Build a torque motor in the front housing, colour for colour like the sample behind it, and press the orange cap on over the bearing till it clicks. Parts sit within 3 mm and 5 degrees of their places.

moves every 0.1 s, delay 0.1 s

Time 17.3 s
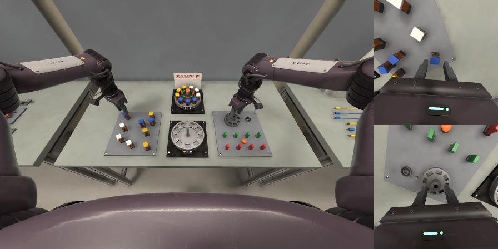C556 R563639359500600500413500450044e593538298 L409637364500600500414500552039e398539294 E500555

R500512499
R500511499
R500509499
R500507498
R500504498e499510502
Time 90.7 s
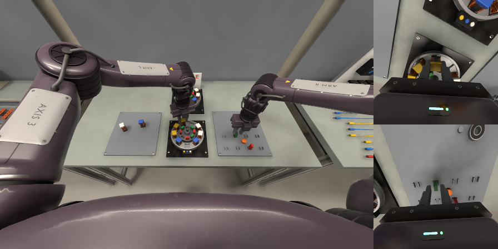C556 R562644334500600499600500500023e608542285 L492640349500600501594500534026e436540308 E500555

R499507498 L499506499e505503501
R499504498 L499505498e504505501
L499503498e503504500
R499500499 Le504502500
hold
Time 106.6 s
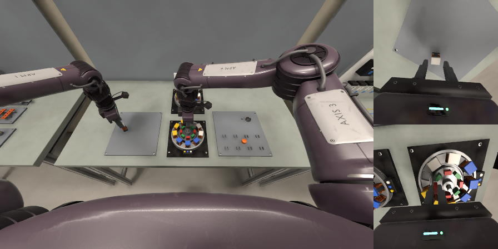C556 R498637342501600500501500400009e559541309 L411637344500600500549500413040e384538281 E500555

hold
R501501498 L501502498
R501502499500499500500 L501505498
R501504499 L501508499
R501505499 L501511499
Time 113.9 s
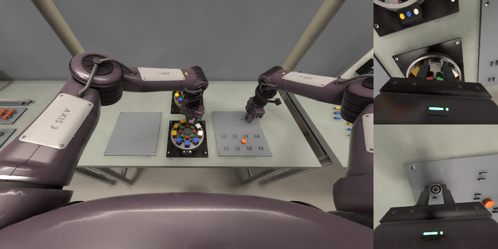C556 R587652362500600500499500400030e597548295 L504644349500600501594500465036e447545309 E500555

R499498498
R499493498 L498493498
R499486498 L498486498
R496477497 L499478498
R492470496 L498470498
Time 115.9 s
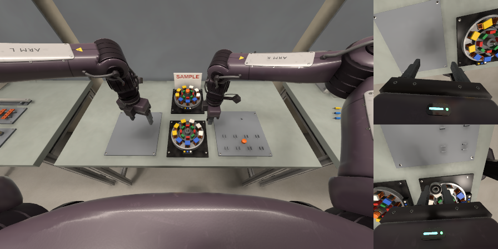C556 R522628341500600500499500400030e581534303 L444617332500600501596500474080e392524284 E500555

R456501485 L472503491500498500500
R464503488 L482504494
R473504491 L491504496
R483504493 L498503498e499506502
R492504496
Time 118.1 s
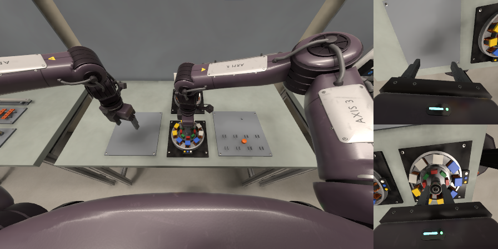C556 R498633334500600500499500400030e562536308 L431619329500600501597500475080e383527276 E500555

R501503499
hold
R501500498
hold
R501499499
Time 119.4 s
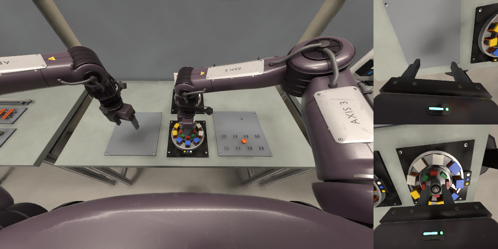C556 R498637334500600500500500400030e562538308 L431619329500600501597500475080e383527276 E500555

hold
hold
hold
hold
hold
hold
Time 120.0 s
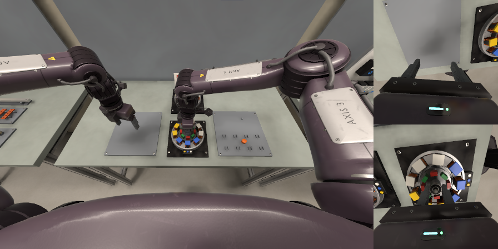C556 R498638334500600499500500400031e561539309 L431619329500600501597500475080e383527276 E500555

hold
R501498499
R501493499
R502487499
R511484497
R523485496500500500497e519488495
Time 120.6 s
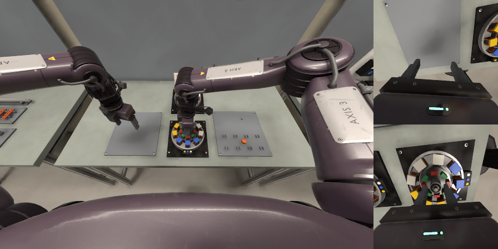C556 R498635334500600500500500400040e562537308 L431619329500600501597500475080e383527276 E500555

R537490495e530489492
R548496494
R553499493
R553499493
R553499492
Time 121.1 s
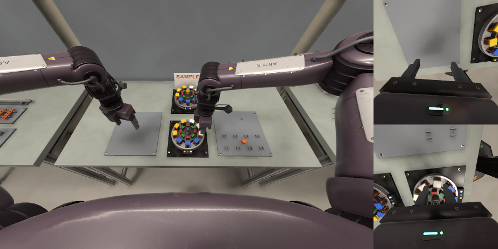C556 R521631331500600500500500400037e586533301 L431619329500600501597500475080e383527276 E500555

R552499492e538497477
R552500493e536498475
R552500493e535501473
R552503493e531503473
R551506493e528505473
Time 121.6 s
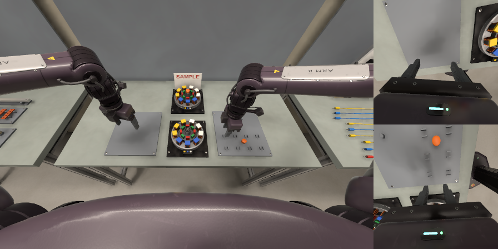C556 R550631328500600500500500400037e606533286 L431619329500600501597500475080e383527276 E500555

R547511494e523508476
R541517494
R529520496
R518520497e507517495
R509516498
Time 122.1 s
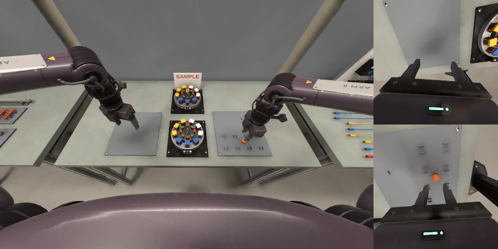C556 R571640326500600499500499400037e615539276 L431619329500600501597500475080e383527277 E500555

R503510499
R499504499
hold
hold
R500499499
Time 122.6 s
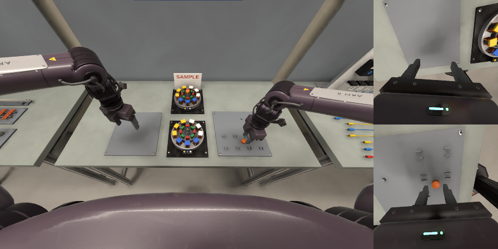C556 R572644326500600499500499400037e616541276 L431620329500600501597500475080e383528276 E500555

hold
hold
hold
R499499499
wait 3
R500503499
R500506499
R500509499
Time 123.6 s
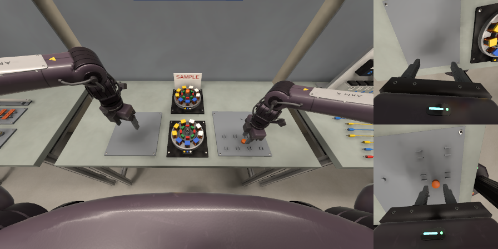C556 R572645326500600500500500400037e616542276 L431620329500600501597500475080e383528276 E500555

R500511498
R500511498e499510503
R500510499e500510502
R500507499e499508502
R500504499e498503503
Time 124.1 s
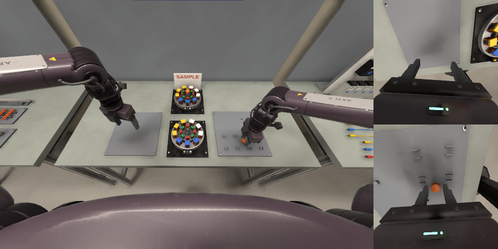C556 R572651326500600499500499400037e615546277 L431620329500600501597500475080e383528276 E500555

R500502499
hold
hold
R500499499500500500463
hold
hold
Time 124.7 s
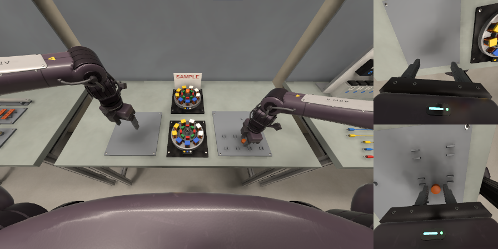C556 R572652326500600499500499400037e615546278 L431619329500600501597500475080e383527276 E500555

hold
hold
hold
R500498498
R499492499
R498484499
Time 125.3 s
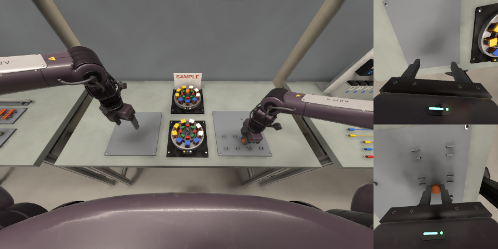C556 R572651326500600499500499400023e615546277 L431619329500600501597500475080e383527276 E500555

R495475499
R491468500
R480464502
R468463503
R457470504e478482525
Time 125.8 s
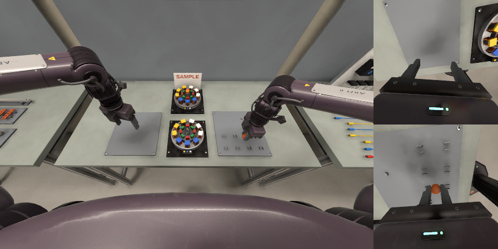C556 R565635327500600500499500400023e613540279 L431619329500600501597500475080e383527277 E500555

R451480505e470478530
R448489505e465482532
R447494505e462491532
R447498505e459498531
R447500505e458501528
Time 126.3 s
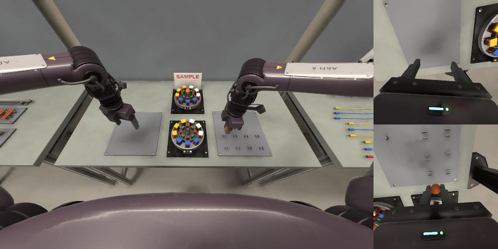C556 R541627329501600499499499400023e599532292 L431619329500600501597500475080e383527276 E500555

R446500505e453496525
R447500505e450493521
R450500505e453497517
R454501504e458503513
R462503503
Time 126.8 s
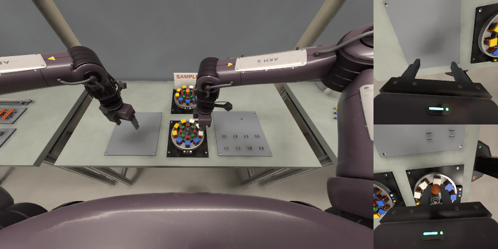C556 R512628332501600499500499400023e575530304 L431619329500600501597500475080e383527276 E500555

R472505502
R484505501
R492504500
hold
hold
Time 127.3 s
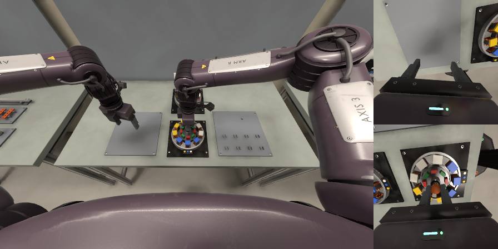C556 R498630334500600499500499400023e562533307 L431619329500600501597500475080e383527276 E500555

hold
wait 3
R502500499
hold
hold
hold
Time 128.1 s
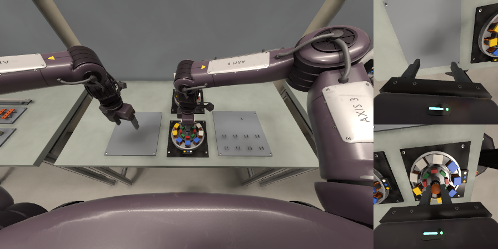C556 R498630334500600499500499400023e562533307 L431619329500600501597500475080e383527276 E500555

R501500499
R502502498
R502504498
R501505499
R501505500
R501505499
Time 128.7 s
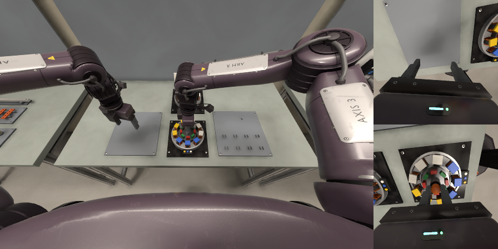C556 R498633334500600499500499400023e562534308 L431619329500600501597500475080e383527276 E500555

R501504498
R501503498
R501502499
hold
hold
R501503498
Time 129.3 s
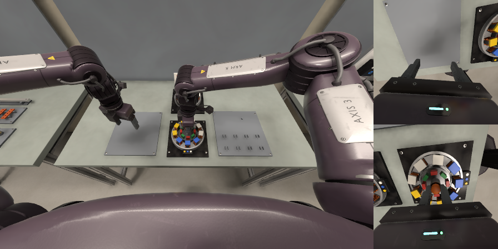C556 R498634334500600499500499400023e562535308 L431619329500600501597500475080e383527276 E500555

R501505498
R501506498
R501507499
hold
hold
R501504499
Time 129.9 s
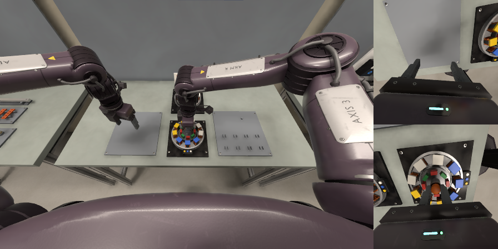C556 R498635334500600500499500400023e561536309 L431619329500600501597500475080e383527277 E500555

R501500499
R501498499
R501496499
hold
hold
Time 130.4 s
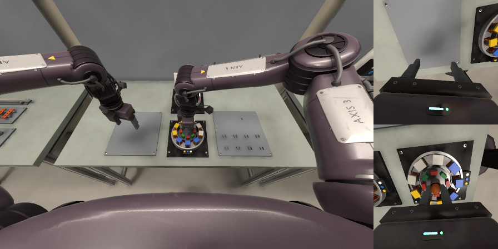C556 R498634333500600499500499400023e562536308 L431619329500600501597500475080e383527276 E500555

R501498499
R501499499501500500511
hold
hold
hold
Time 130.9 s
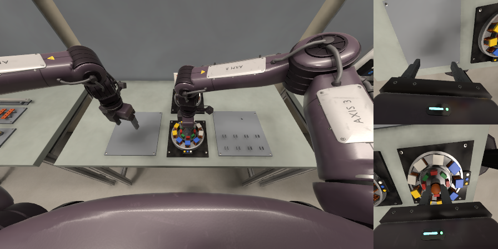C556 R498635334500600500500500400023e562536308 L431619329500600501597500475080e383527276 E500555

hold
hold
R502499498
R502494498
R502487499
R504479499e502487497
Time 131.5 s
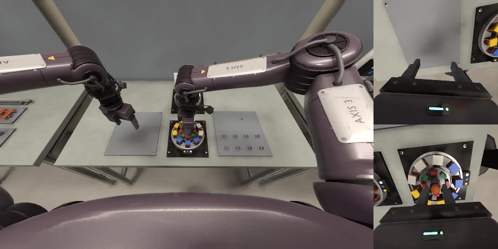C556 R498634333500600500500500400034e562535308 L431619329500600501597500475080e383527276 E500555

R508472499
R516467498
R526466498500500500540e518473488
R536473499499500500540e525473485
R542482498499500500540e531485485
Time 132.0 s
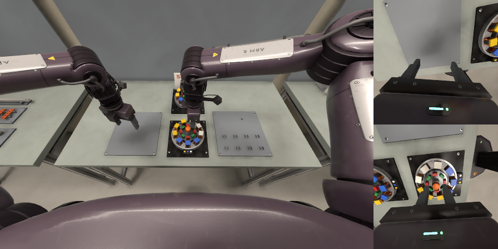C556 R507617334500600500500500400034e573522302 L431619329500600501597500475080e384527276 E500555

R546491498500500500540e535495485
R547497499500500500540e534499485 L501499499
R545500498500500500528e531501485
R541502498e527502486
R534503498
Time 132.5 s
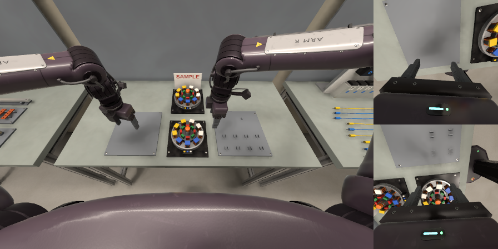C556 R529614333500600500500500400080e588520295 L431619329500600501597500475080e383527276 E500555

R526504498
R516505499
R508505499
R503503499
hold
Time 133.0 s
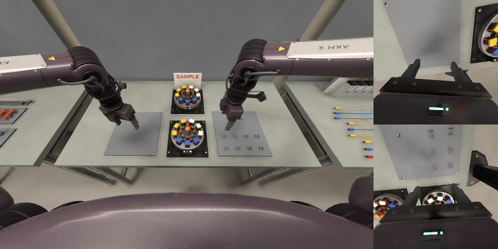C556 R541617333500600500500500400080e596522290 L431619329500600501597500475080e383527276 E500555

hold
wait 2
R500499499
R499499499
hold
hold
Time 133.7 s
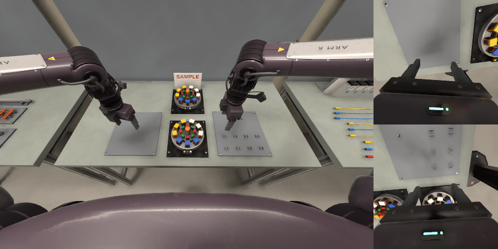C556 R541617333500600500500500400080e596522290 L431619329500600501597500475080e383527276 E500555

hold
hold
hold
hold
hold
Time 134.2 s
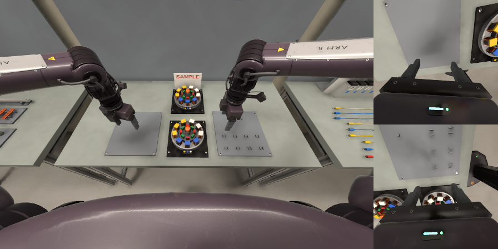C556 R541617333500600500500500400080e596522290 L431619329500600501597500475080e383527276 E500555

hold
hold
hold
hold
hold
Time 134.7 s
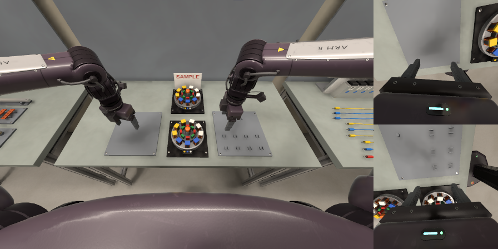C556 R541617333500600500500500400080e596522290 L431619329500600501597500475080e383527276 E500555

done
